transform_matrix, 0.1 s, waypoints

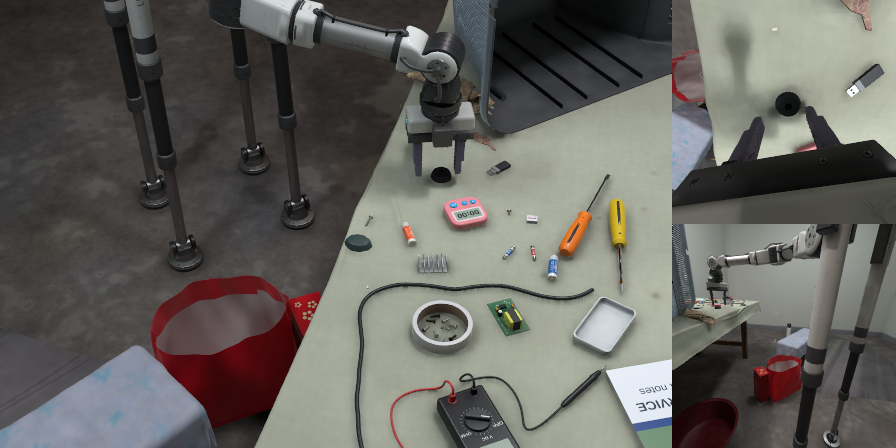R 857 144 713, 0 1 -100, 41 91 1, 58. Camera 1914 -557 1736, -67 31 -67, 46 89 -4
matrix: -0.912 0.411 -0.002 0.857 0.411 0.912 0.008 0.144 0.005 0.007 -1.000 0.713; gripper: 0.058

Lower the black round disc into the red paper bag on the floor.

matrix: -0.912 0.411 -0.002 0.854 0.411 0.912 0.008 0.149 0.005 0.007 -1.000 0.711
